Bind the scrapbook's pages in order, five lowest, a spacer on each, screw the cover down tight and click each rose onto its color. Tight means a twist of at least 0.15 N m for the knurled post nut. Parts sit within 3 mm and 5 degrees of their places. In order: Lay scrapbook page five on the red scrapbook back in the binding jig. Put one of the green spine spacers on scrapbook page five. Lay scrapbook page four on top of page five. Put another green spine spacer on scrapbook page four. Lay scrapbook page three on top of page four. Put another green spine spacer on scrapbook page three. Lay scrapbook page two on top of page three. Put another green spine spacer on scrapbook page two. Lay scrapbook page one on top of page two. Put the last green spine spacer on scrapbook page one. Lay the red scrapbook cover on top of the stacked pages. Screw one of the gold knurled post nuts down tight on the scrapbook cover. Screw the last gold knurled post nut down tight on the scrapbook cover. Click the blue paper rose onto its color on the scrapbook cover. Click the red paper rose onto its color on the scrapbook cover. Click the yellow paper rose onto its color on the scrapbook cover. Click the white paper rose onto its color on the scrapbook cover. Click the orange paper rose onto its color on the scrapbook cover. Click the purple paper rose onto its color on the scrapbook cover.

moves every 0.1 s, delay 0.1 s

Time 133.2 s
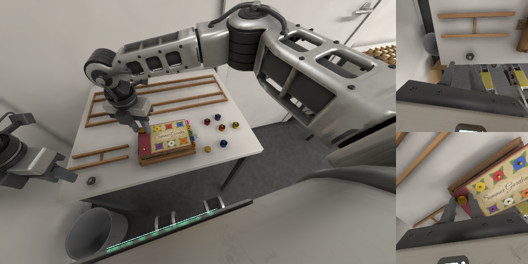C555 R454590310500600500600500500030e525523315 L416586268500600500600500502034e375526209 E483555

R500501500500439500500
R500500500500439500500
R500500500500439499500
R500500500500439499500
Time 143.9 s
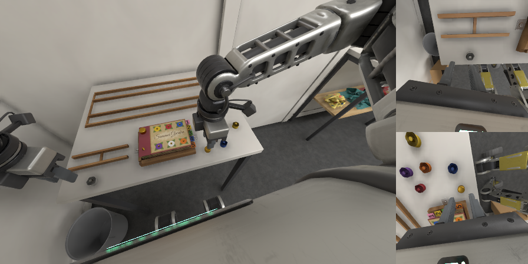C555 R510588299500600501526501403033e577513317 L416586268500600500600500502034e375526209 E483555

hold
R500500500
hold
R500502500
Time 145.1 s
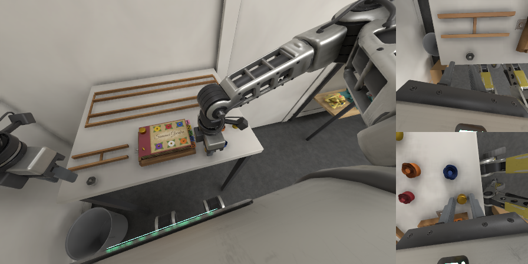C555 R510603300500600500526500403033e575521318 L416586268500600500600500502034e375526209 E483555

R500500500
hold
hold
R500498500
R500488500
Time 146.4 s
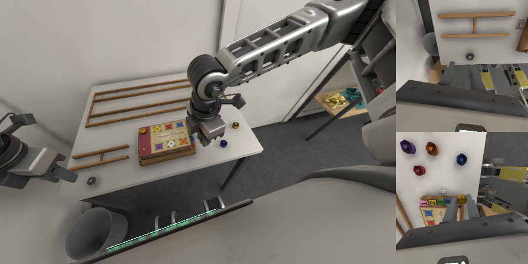C555 R504587299500600500557500418021e571512318 L416586268500600500600500502034e375526210 E483555

R471496497500453500500e471499504
R471496497500453500500e470497502
R471495497500453500500
R471495497500454500500
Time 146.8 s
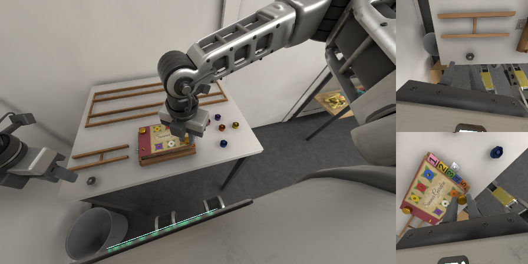C555 R492585297500600500596500472021e558512320 L416586268500600500600500502034e375526210 E483555

R472496496500454500500
R472496496500453500500
R471496497500453500500
R471495497500453500500
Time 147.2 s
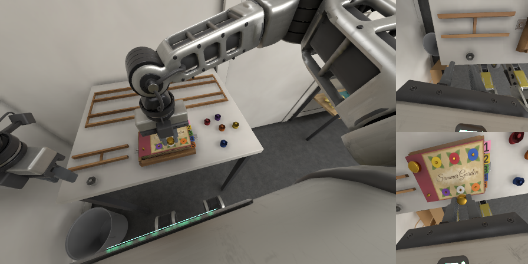C555 R480583296500600500592500540021e546513319 L416586268500600500600500502034e375526210 E483555

R471495496500453501500e474501495
R472496496500453501500
R472496497500454500500
R475496498500459500500
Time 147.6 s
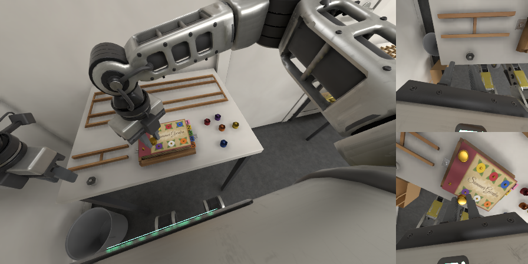C555 R467581294499600500545500589021e535514317 L416586268500600500600500502034e375526210 E483555

R480497498500467500500
R489498499500481500500
hold
hold
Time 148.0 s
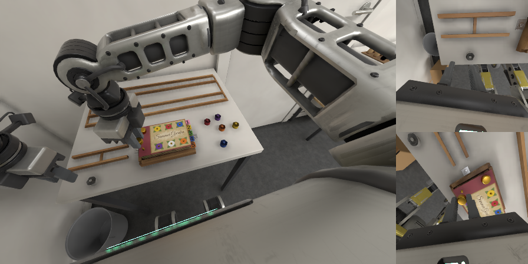C555 R459580293500600500500500600021e527516315 L416586268500600500600500502034e375526210 E483555

hold
hold
R500509500500494500500
R500517500500488500500
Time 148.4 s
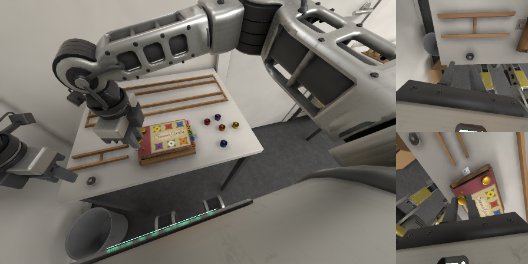C555 R459580293500600500498500600021e527516315 L416586268500600500600500502034e375526210 E483555

R500520500500489500500
R500517500501493500500
R500514499501496500500
R500510500
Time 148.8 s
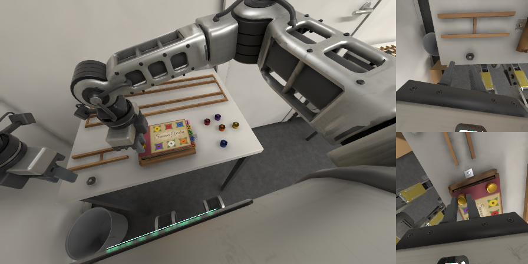C555 R459588293500600500484500599021e526520315 L416586268500600500600500502034e375526209 E483555

R500506500
R500502500499504500500
R500501500500525500500
R500501500500548500500
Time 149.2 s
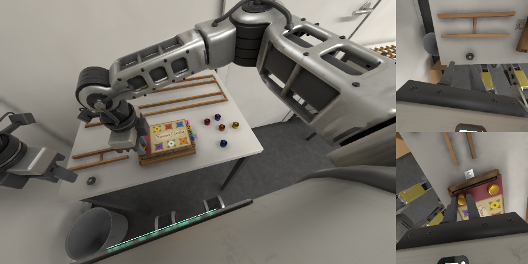C555 R459590293500600500490500599021e526521315 L416586268500600500600500502034e375526210 E483555

R500501500500559500500
R500501500500562500500e501495500
R500501500500562501500
R500501500500562500500
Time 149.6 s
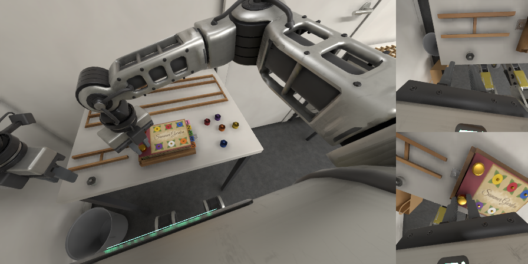C555 R459590293500600500568500573021e526520315 L416586268500600500600500502034e375526210 E483555

R500501500500561500500
R500501500500561500500
R500501500500562500500
R500501500500562500500
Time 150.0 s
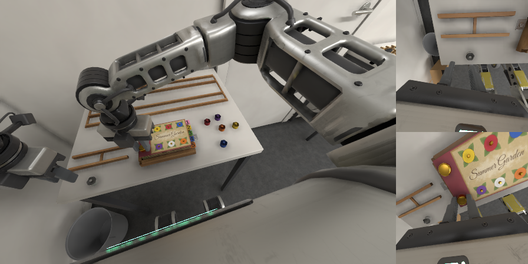C555 R459590293500600500600500493021e526519315 L416586268500600500600500502034e375526210 E483555

R500501500500561500500e499494499
R500501500500561500500
R500501500500562500500
R500501500500562500500
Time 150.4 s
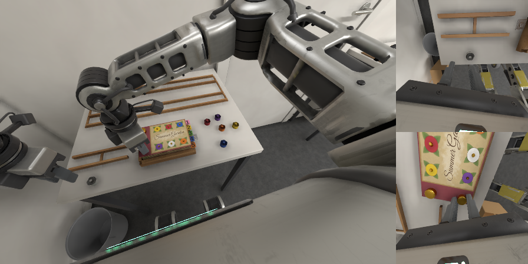C555 R459590293500600500556500417021e525517314 L416586268500600500600500502034e375526210 E483555

R500501500500561500500
R500501500500561500500
R500501500500561500500
R500501500500561500500
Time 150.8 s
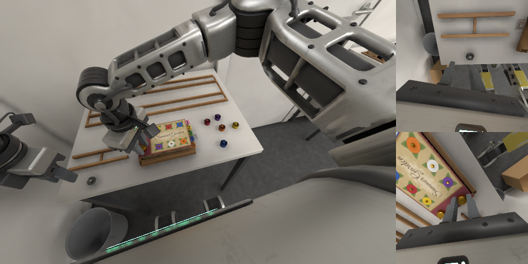C555 R459590293500600500470500405021e525516314 L416586268500600500600500502034e375526210 E483555

R500501500500561500500e498492498
R500501500500561500500
R500501500500561500500
R500501500500561500500
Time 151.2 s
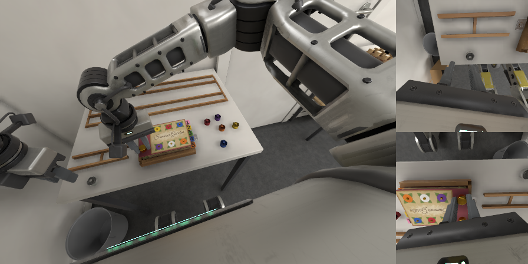C555 R459590293500600500407500464021e525513314 L416586268500600500600500502034e375526210 E483555

R500501500500561500500
R500501500500561500500
R500501500500561500500
R500501500500557500500
